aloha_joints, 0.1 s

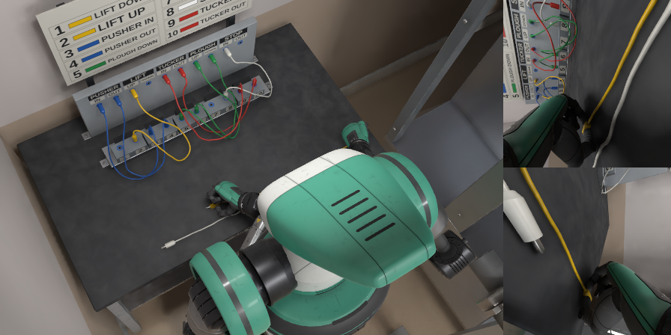R joints -40 23 10 128 -24 -56 11, 288 -436 2, -2 -67 -74, 100 -3 0, 1, tips 18 35 106, 19 58 107, 6 43 71, -9 40 62, -21 39 57. L joints -1 11 -57 110 -50 -96 27, 319 70 1, 12 65 -75, -99 17 -1, 1, tips 18 -35 106, 18 -58 107, 6 -43 70, -10 -40 62, -21 -39 56. Torso joints 359. Base. Camera -141 326 1492, 31 -26 -91, -51 -86 7
[-0.013, 0.185, -1.000, 1.917, -0.878, -1.669, 0.466, 0.01, 0.018, -0.035, 0.106, 0.018, -0.058, 0.107, 0.006, -0.043, 0.070, -0.010, -0.040, 0.062, -0.021, -0.039, 0.056, -0.701, 0.402, 0.169, 2.226, -0.424, -0.982, 0.186, 0.01, 0.018, 0.035, 0.106, 0.019, 0.058, 0.107, 0.006, 0.043, 0.071, -0.009, 0.040, 0.062, -0.021, 0.039, 0.057, 0.359, 0.000, 0.000, 0.000]

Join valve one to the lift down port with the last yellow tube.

[-0.010, 0.177, -1.002, 1.931, -0.882, -1.686, 0.447, 0.00, 0.020, -0.053, 0.095, 0.023, -0.040, 0.096, 0.006, -0.043, 0.067, -0.010, -0.040, 0.059, -0.021, -0.040, 0.054, -0.704, 0.404, 0.172, 2.247, -0.416, -1.002, 0.175, 0.00, 0.020, 0.053, 0.095, 0.022, 0.040, 0.096, 0.006, 0.043, 0.068, -0.010, 0.040, 0.060, -0.021, 0.039, 0.055, 0.359, 0.000, 0.000, 0.000]
